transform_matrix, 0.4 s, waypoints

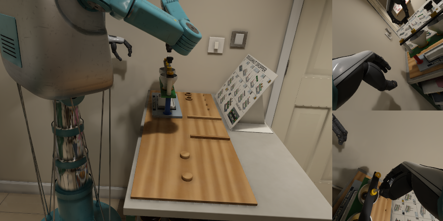R 511 -70 299, 0 0 -100, 87 49 0, 23, tips 15 26 125, 21 64 126, 4 65 125. L 438 181 213, 38 -18 -91, -82 39 -42, 39, tips 15 -20 125, 21 -73 126, 4 -74 125. Base. Camera -442 -932 532, 68 61 -41, 69 -72 7
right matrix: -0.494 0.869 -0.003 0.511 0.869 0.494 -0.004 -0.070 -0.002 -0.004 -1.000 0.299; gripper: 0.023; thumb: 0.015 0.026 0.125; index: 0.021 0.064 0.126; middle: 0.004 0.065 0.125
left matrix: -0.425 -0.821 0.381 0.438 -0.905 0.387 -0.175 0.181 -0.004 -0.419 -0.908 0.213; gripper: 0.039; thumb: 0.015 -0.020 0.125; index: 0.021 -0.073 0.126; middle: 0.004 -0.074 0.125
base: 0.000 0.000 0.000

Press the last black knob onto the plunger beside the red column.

right matrix: -0.495 0.869 -0.003 0.511 0.869 0.495 -0.002 -0.070 0.000 -0.003 -1.000 0.293; gripper: 0.008; thumb: 0.017 0.047 0.119; index: 0.020 0.050 0.121; middle: 0.004 0.058 0.122
left matrix: -0.425 -0.821 0.381 0.438 -0.905 0.388 -0.175 0.181 -0.004 -0.419 -0.908 0.213; index: 0.021 -0.074 0.125
